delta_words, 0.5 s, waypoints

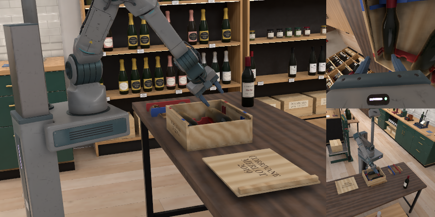R 176 343 1484, 47 73 49, -76 62 -20, 63. Base. Camera 1306, -1 25 97, 100 5 0

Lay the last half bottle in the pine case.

R right 11 up 61 away 40 tipnear 10 ccw 6 tipright 6 open 47 B500500500
